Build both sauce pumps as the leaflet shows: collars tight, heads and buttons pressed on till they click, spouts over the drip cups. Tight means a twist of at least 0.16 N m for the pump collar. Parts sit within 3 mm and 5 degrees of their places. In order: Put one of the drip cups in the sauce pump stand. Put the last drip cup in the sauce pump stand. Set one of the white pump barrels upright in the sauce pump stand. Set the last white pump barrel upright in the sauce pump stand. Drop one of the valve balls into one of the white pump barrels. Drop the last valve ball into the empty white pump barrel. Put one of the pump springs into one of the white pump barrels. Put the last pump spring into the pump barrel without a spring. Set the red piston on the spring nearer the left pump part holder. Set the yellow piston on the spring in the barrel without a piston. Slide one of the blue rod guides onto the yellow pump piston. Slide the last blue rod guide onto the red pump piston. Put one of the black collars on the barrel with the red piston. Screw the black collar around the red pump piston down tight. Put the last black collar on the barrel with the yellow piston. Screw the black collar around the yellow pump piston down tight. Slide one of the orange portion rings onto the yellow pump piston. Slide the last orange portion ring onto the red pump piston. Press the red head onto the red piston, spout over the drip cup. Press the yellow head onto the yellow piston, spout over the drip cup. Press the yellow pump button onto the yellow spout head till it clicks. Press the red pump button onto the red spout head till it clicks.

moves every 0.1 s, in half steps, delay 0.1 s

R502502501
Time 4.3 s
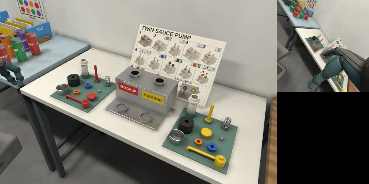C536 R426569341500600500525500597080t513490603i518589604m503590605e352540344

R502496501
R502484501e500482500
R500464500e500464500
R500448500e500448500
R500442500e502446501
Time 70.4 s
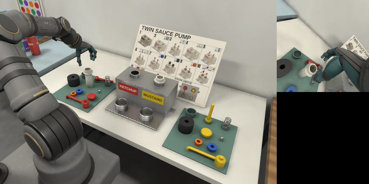C536 R443615464500600500563500577058t513504605i520574605m505575605e418546368

hold
R503518500500488500500t500501500i500498500m500498500
R503536500500478500500t500505500i500495500m500495500
R503552500500476500500i500495500
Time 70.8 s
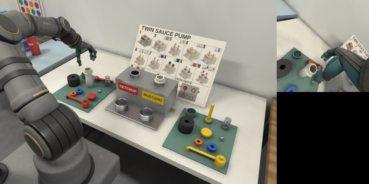C536 R443616465500600500563500578058t513504605i520574605m505574605e418547368

R502554501500484500500t500504500m500496500
R502548501m500499500
R500536500t500507500i500496500m500496500
R501520498t500501500i500499500m500499500
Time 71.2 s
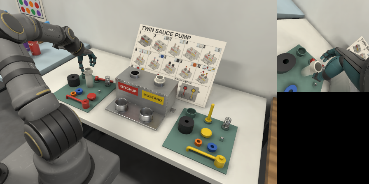C536 R443624465500600500554500584048t513509605i520569605m505570605e420547370

Rt500507500i500496500m500496500
Rt500498500i500501500m500501500
hold
hold
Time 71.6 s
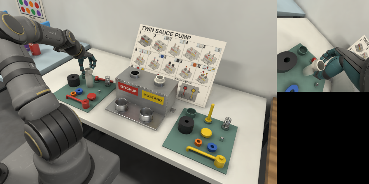C536 R443627465500600500554500584042t513512605i520567605m505567605e419548370

Rt500505500i500495500m500495500
Rt500505500i500495500m500495500
Rt500505500i500495500m500495500
Rt500505500i500495500m500495500
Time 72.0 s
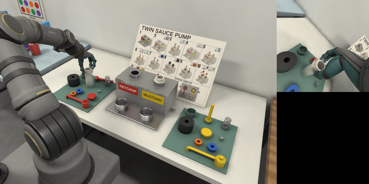C536 R443627465500600500554500584036t513515605i520563605m505564605e419548370

Ri500495500m500495500
Rt500505500i500495500m500495500
Rt500500499i501500500m500495500
Rt500505499i500498500m500499500
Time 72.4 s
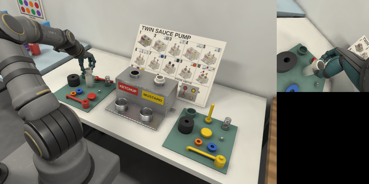C536 R443627465500600500554500584029t513517605i520559606m505559605e419548370

Rt501513497i499495498m500497498
Rt501519496i499492498m500494498
Rt501514497i499493498m500494498
hold
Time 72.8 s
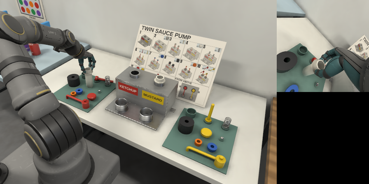C536 R443627465500600500554500584027t513520604i520559605m505559605e419548370

Rt501513497i499492499
Rt501514497m500493498
hold
Ri499492498
R502492501t501515496i499491498
R503472500t501516496
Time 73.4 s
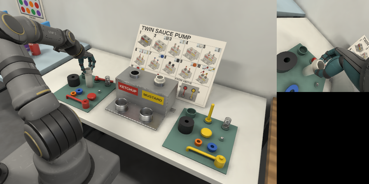C536 R443627465500600500554500584027t513519604i520559606m505559605e419548370

R510442498
R522416493t502517496
R542402486m500492497
R562402480
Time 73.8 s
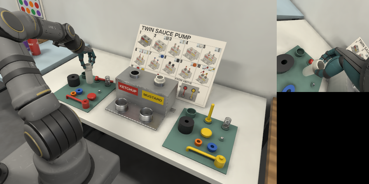C536 R444618464500600500554500584027t512519604i520559606m505559605e421544368

R582412473t502518495
R597424471i498490497
R607436466
R614448464
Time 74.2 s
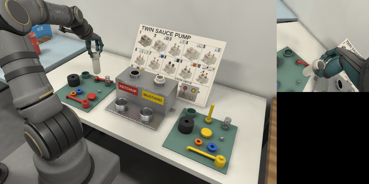C536 R457602460500600500554500584027t513519604i520559606m506558605e430536362

R615458462
R618466462
R621474462e550484485
R622482460e545488491
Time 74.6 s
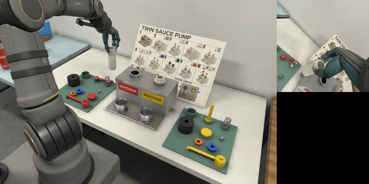C536 R476594454500600500554500584027t513519604i520559605m506558605e440530358

R610494465
R587506473
R557512483
R529510491
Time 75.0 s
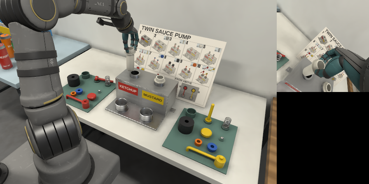C536 R496591448500600500554500584026t513519604i520559605m506558605e448528357

hold
hold
hold
R500506503
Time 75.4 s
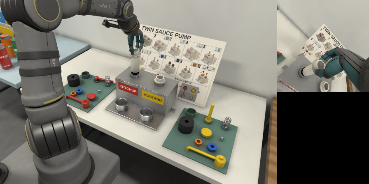C536 R499593447500600500554500584026t513519604i520559605m506558605e449528357

R500510503
R500514503
R500514500
R500514500
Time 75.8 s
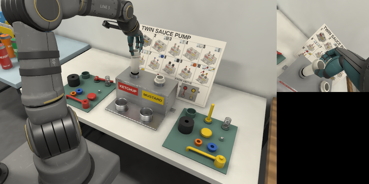C536 R499594447500600500554500584026t513519604i520559605m506558605e449529358

R502516501
R503516500
R501516498
hold
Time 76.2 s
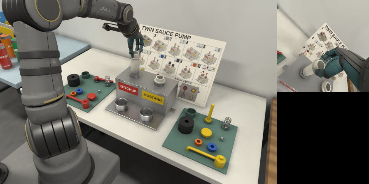C536 R499596448500600500554500584026t513519604i520559605m506558605e449529359

R500506500
hold
hold
hold
R501524498
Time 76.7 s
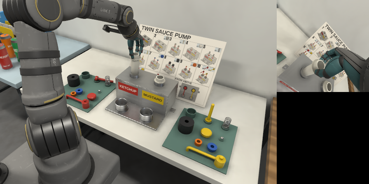C536 R499597447500600500554500584026t513519604i520559605m506558605e449529359

R501546498
R501566498
R501570498
R501570498
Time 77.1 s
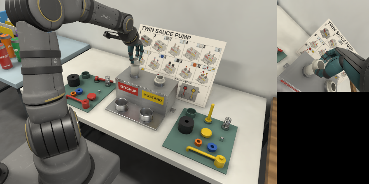C536 R499604447500600500554500584026t513519604i520559605m506558605e449530361

R501566498
R503550500
R500534500
R502518501
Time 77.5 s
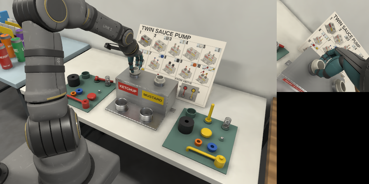C536 R499615447500600500554500584026t513519604i520559605m506558605e450532365

hold
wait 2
R500502500t501519495i500491498
hold
hold
